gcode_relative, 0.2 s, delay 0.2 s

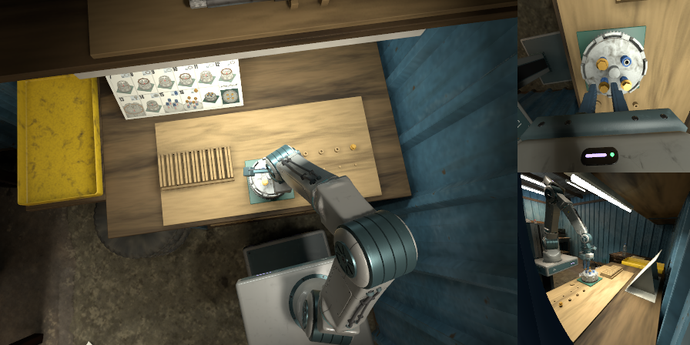R 438 23 120, -1 0 -100, 100 -8 -1, 24. Base. Camera 284 122 1128, 18 -5 -98, -23 -97 0

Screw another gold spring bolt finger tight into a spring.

G91 G1 X0.8 Y-0.8 Z0.2 A-0.1 B0.0 C23.9 S24.2
